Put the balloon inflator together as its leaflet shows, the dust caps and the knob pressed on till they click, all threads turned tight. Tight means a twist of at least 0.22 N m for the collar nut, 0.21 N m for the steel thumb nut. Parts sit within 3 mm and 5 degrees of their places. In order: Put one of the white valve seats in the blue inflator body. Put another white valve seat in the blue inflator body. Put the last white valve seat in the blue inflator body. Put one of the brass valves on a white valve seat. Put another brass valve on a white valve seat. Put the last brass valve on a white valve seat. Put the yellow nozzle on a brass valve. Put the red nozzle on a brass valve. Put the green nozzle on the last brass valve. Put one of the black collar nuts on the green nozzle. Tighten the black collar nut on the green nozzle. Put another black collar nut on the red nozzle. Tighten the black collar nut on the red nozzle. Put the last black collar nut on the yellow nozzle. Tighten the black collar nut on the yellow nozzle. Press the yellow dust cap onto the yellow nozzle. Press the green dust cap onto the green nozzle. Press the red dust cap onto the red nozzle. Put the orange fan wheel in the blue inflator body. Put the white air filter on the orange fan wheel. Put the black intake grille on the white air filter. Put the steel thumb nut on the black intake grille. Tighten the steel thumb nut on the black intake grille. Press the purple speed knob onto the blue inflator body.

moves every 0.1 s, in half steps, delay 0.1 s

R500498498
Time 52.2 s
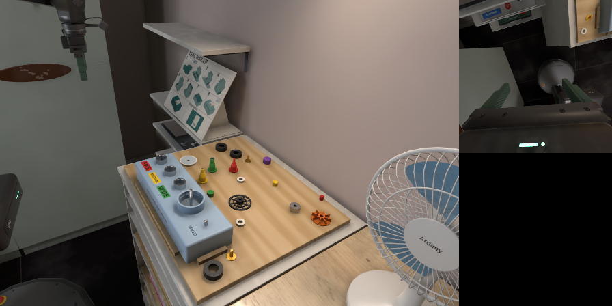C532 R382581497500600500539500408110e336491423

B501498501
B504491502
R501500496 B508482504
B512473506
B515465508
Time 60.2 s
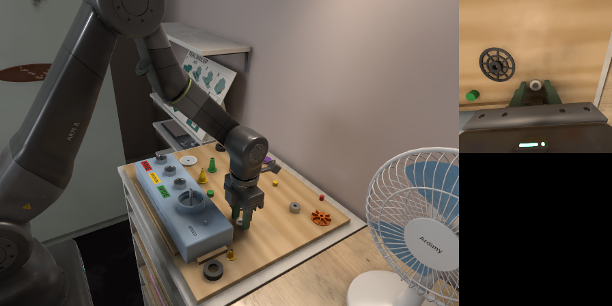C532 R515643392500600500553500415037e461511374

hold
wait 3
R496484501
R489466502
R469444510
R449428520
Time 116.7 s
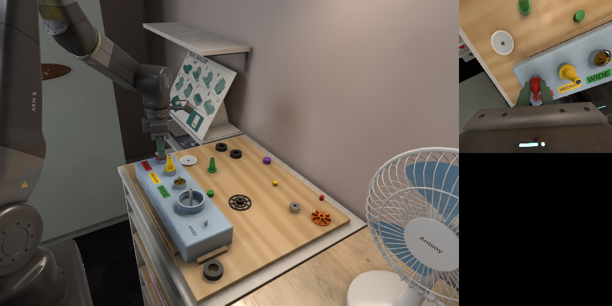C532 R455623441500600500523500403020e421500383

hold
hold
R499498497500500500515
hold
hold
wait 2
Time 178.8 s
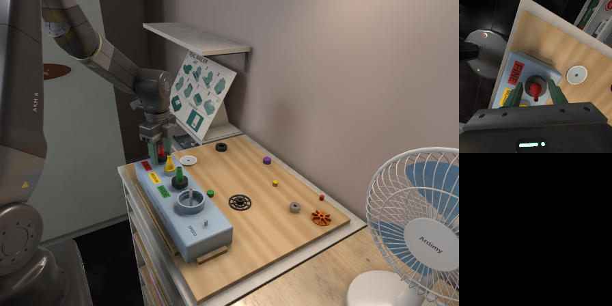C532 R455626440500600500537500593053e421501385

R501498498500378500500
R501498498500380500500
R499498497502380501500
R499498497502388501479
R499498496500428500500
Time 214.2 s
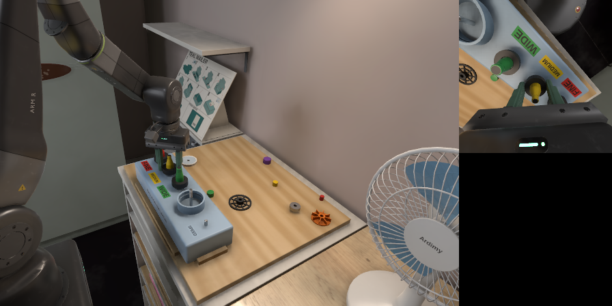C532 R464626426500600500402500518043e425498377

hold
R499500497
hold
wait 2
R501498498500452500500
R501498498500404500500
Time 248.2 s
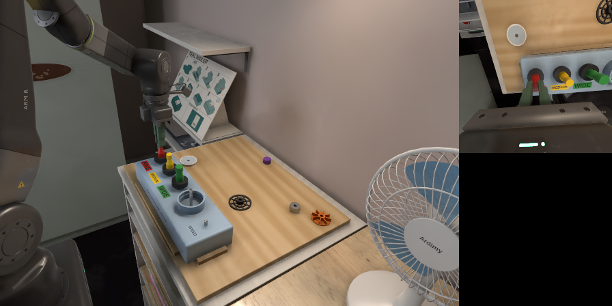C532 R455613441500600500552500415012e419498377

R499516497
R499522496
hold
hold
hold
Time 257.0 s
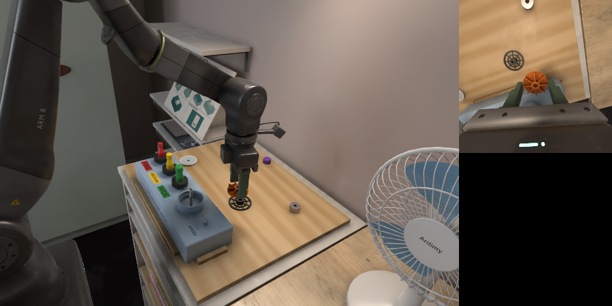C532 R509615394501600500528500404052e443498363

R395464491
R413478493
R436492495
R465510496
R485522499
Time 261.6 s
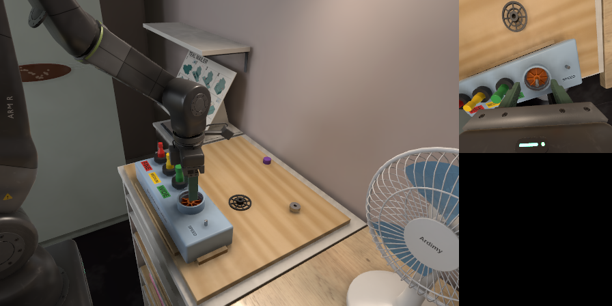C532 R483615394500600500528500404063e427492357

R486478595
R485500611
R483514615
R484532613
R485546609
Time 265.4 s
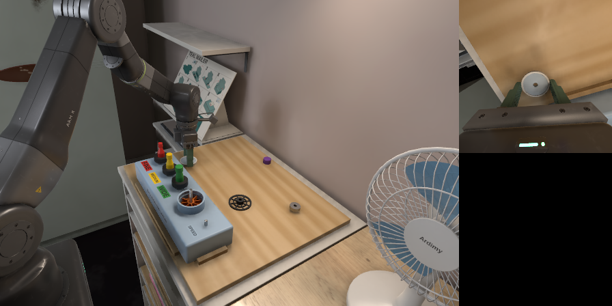C532 R472643465500600500528500404059e434522408

R502460488
R504436465
R508420441
R510416421
R513420409
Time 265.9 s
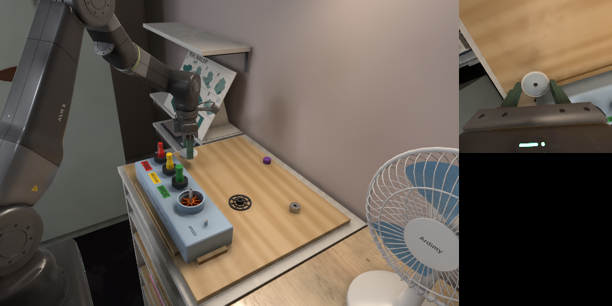C532 R474629456500600500528500404059e432513399

R513430403
R513436396
R514442393
R515446391
R514460386
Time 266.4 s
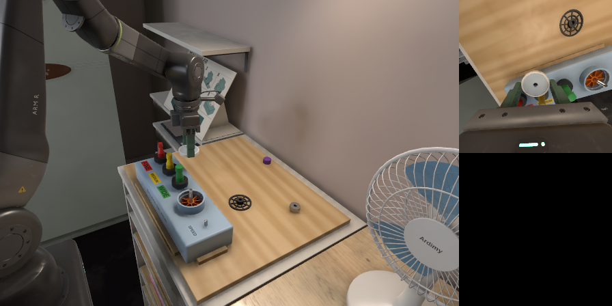C532 R478611430500600500528500404059e429499376

R515472383
R515486383
R514496386
R513506403
R511516425
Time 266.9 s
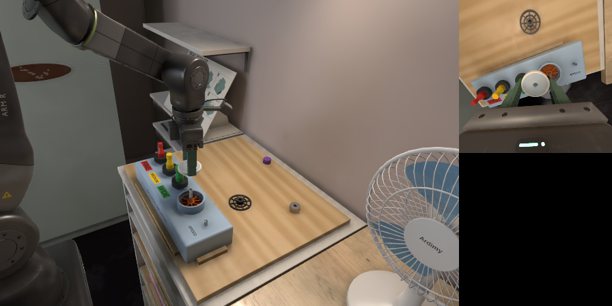C532 R482606399500600501528501404059e424491356

R506524458
R501526484
R499518496
hold
hold
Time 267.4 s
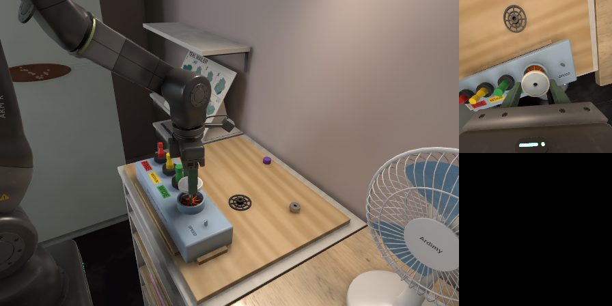C532 R483612391500600500528500404059e425491354

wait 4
R499500502
hold
hold
hold
R499512497
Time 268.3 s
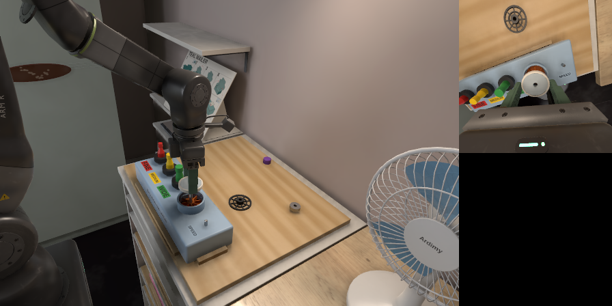C532 R483612392500600500528500404059e425491354

R498526499
R500534500
R498536499
R499534497
R499528497
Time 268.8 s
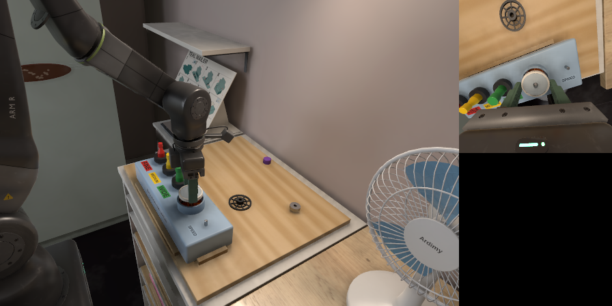C532 R483619392500600500528500404059e429493358

R499516497
R498504499
hold
hold
R498500499500500500511
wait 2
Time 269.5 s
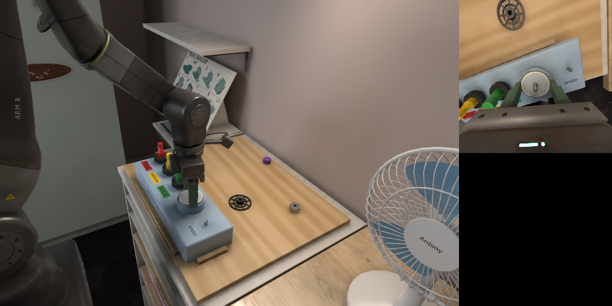C532 R483622392500600500528500404059e431494360

hold
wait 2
R501482498
R502464501500500500466
R507450505
R518450510
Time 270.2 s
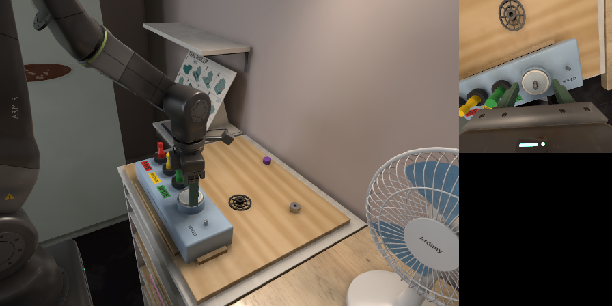C532 R483619392500600500528500404070e429493358

R535474521
R552508533
R569540545
R579556553500502500500
R583562554
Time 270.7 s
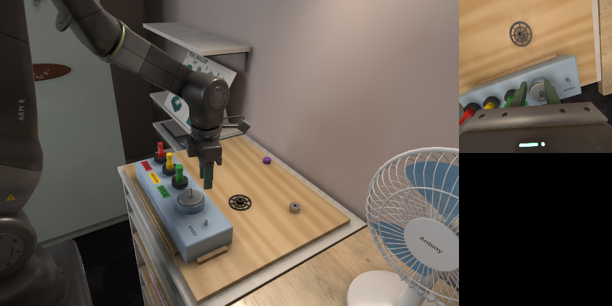C532 R494616399500600500528500404036e435496363

R580560551
R571558546
R557556537
R535544521
R514530507
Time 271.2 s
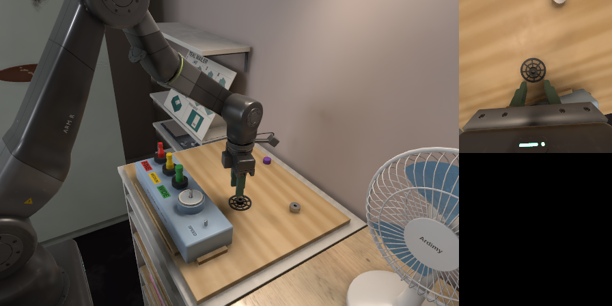C532 R514633412499600499527499404036e455511380

R502514501
R498504499
hold
hold
hold
R498512499
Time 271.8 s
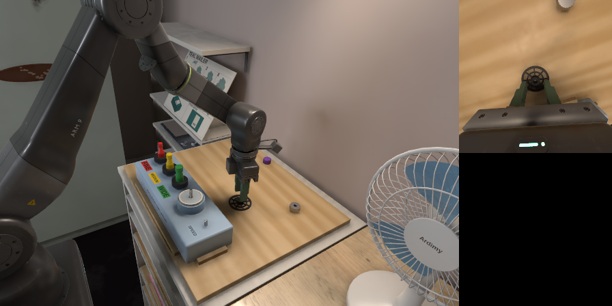C532 R516637413500600500528500404036e458513382

R498524499
R498528499
R498522499
R499512497
hold
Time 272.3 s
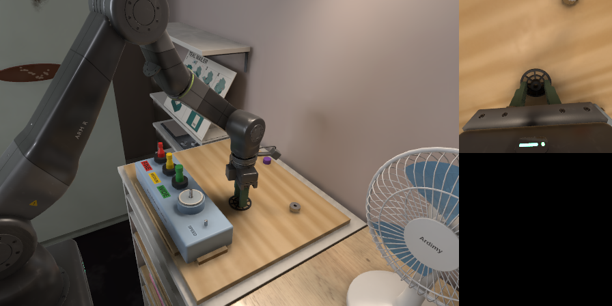C532 R516643414500600500527500404036e460516384

hold
R498498499500500500465
hold
hold
hold
hold
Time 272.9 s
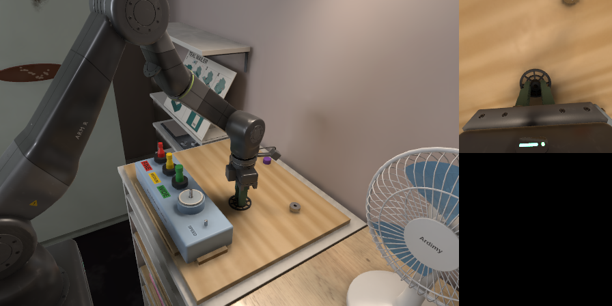C532 R516643414500600500528500404020e460516384

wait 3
R497484497
R492466493
R474444483
R455430472
R442420461
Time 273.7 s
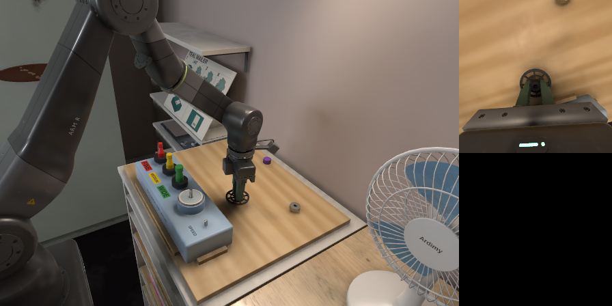C532 R512634411500600500527500404020e456512381

R435420456
R433420456
R431424455
R429434454
R429446454
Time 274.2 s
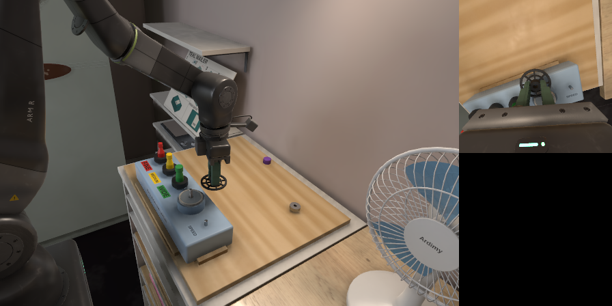C532 R495614400500600500528500404020e437496364

R440470460
R454496469
R474514483
R490520492
R499516497
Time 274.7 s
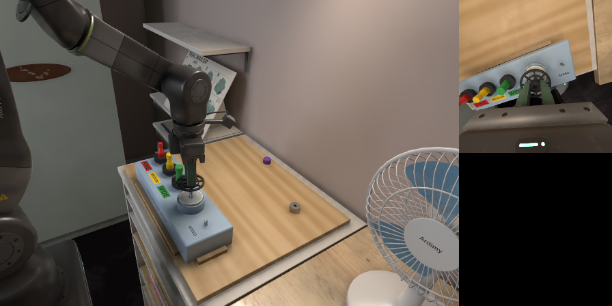C532 R483610392500600500528500404020e424491353

hold
hold
R498498499
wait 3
R500512500
R500524500
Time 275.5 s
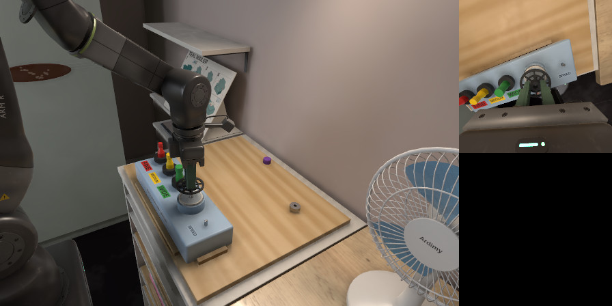C532 R483612392500600500528500404020e425491354

R500530500
R499532497
R499530497
R498524499
R498514499
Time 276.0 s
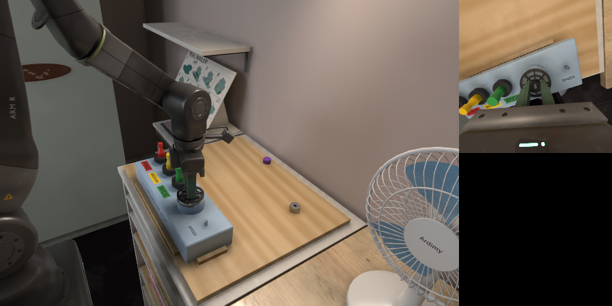C532 R483619392500600500528500404020e429493359

hold
hold
hold
R499496497
R498488499
R500488500
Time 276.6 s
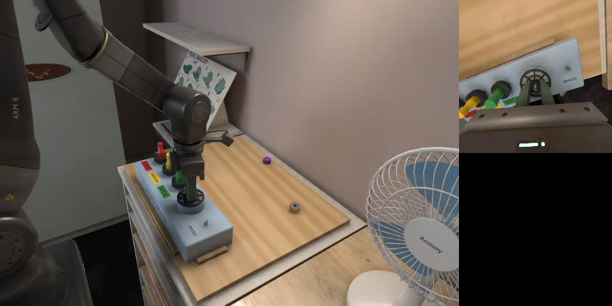C532 R483620392500600500527500404020e430493359

hold
hold
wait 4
R499506497
R499514497
hold
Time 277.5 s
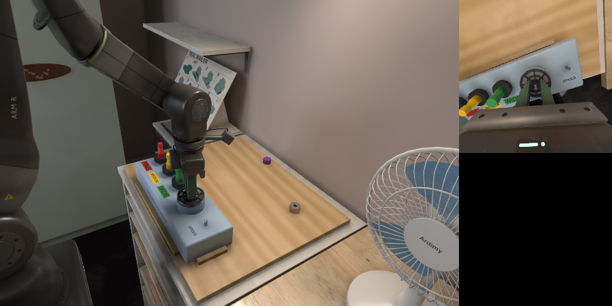C532 R483620392500600500528500404020e430493359

hold
hold
R498500499501500498514
hold
hold
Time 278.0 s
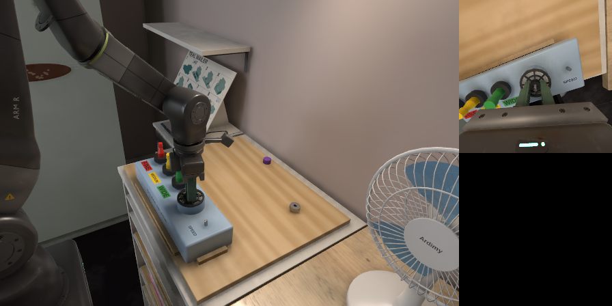C532 R483621392500600500528500404020e430493360

hold
hold
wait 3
R500482500
R504464499502500501508
R516456501502492501500
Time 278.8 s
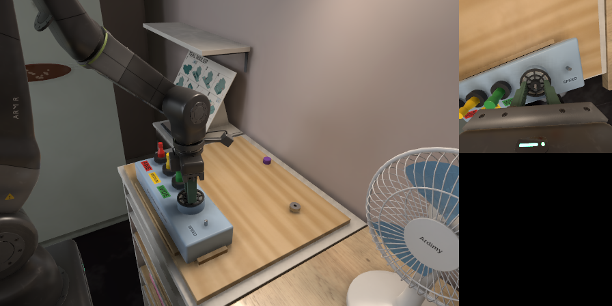C532 R483620392500600500527500404034e429493359

R534460505500482500500
R561486515500470500500
R584514521500460500500
R602530523498452499500
R609532523498446499500
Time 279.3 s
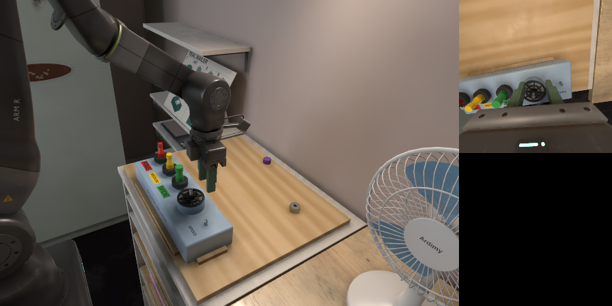C532 R495614395500600501547501412042e435495360

R610534524500444500500
R612534524500444500500
R612534524501444498500
R610532524501446498500
R610532523501446498500
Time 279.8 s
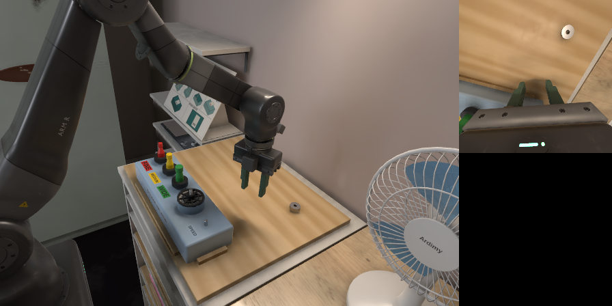C532 R526624401499600500584500446042e458509372

R608532525501446498500
R595534520501452498500
R577534516501460498500
R547532510501476498500
R520528505501490498500
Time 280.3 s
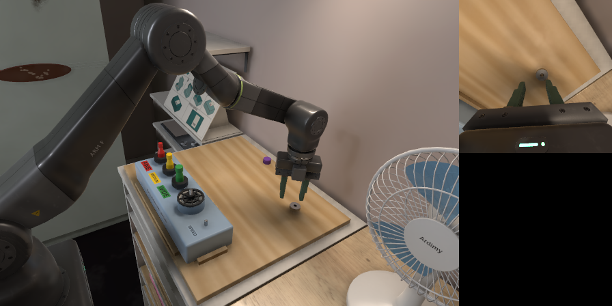C532 R552633407500600500599500489042e477528379

R502516501
hold
R497498501500500500500
hold
R498498499
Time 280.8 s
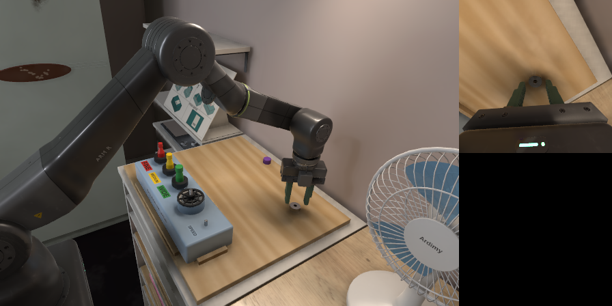C532 R555637408500600500600500493042e480531380

hold
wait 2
R498512499
R498524499
R499530497
R499526497
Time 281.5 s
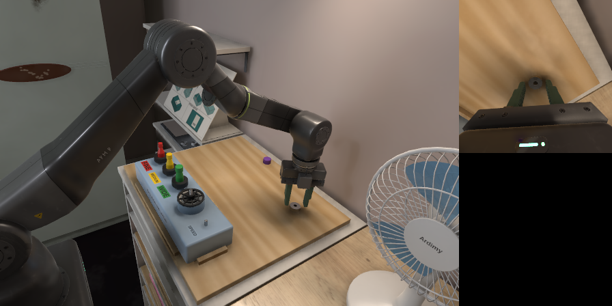C532 R555640408500600500600500493042e481532381

R498514499
hold
hold
R498498499500500500476
hold
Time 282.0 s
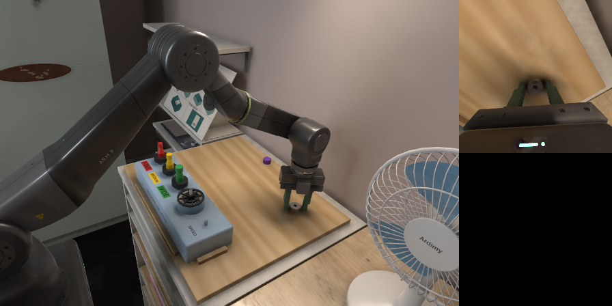C532 R555643408500600500600500493042e482534382

hold
hold
hold
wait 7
R492482497
R485464495500496500500
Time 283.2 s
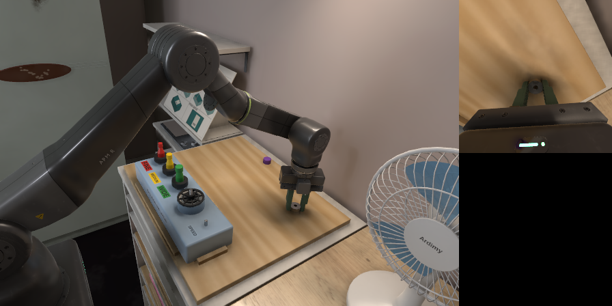C532 R555643408500600500600500493028e482534382

R457452489500490500500
R429452484500486500500
R408450479500482500500
R398452477500478500500
R392452475500476500500
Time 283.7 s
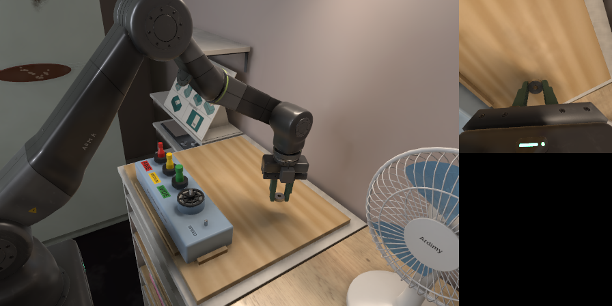C532 R539631404500600500600500505028e471520377

R392452475499478502500
R392452475499478502500
R394454476499478502500
R394452476500478500500
R394452476500478500500
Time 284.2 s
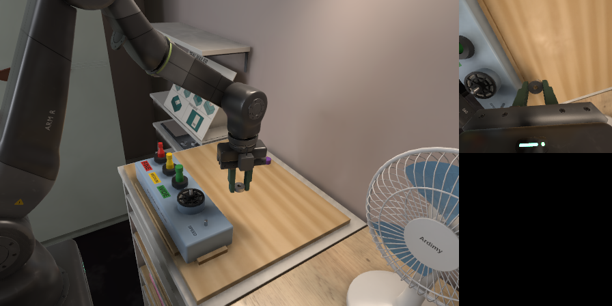C532 R510619398500600500596500526028e448502368

R396454477499478502500
R402458477499478502500
R420474481499482502500
R441490486499488502500
R468510493
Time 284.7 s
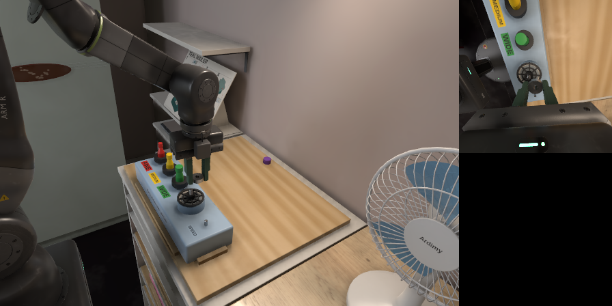C532 R486609392500600500590500544028e427492355

R486520497502498501500
R496516499
hold
hold
hold
hold
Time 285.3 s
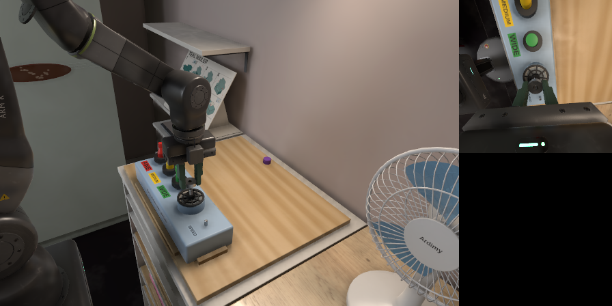C532 R483612391500600501589500545028e425491354

hold
R500500500
hold
R500500500
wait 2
R498506499
R498514499
R501518498
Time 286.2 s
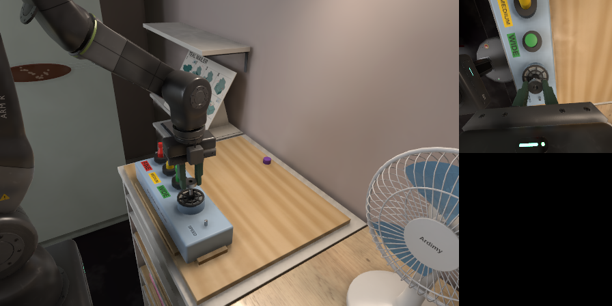C532 R483613392500600501589500545028e426491355

R501518498
R498516499
R498514499
hold
hold
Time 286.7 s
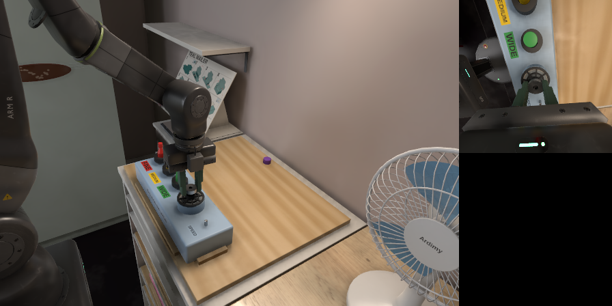C532 R483617392500600500589500545028e428492357

hold
R498502499500546500500
R498502499500592500500
R498502499500610500500
R499502497500612500500
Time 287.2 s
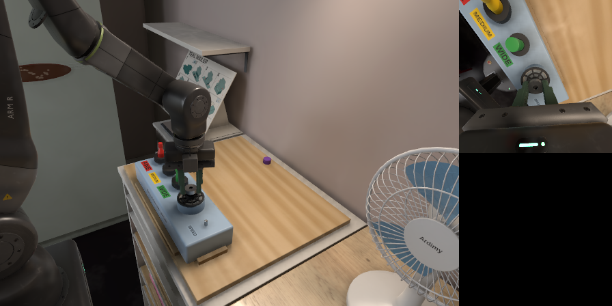C532 R483618392500600500600500504028e428493357

R499502497500612500500
R498502499500614500500
R498502499500614500500
R498502499500612500500
R498502499500612500500
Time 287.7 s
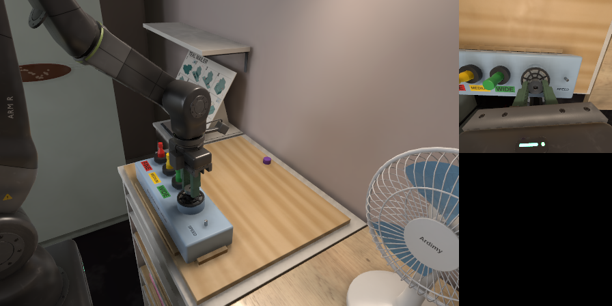C532 R483618392500600500555500416028e428493357

R498502499500614500500
R498502499500614500500
R498502499500612500500
R498502499500612500500
R498502499500614500500
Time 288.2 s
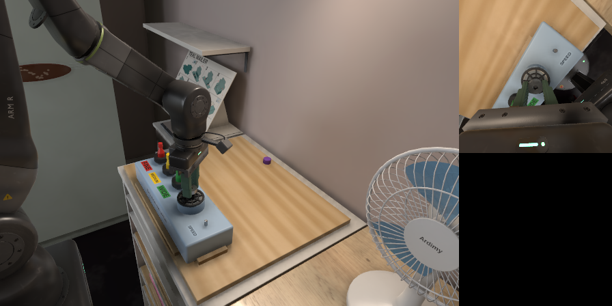C532 R483618392500600500456500410028e428493357

R498502499500614500500
R498502499500614500500
R498502499500614500500
R498502499500612500500
R498502499500612500500
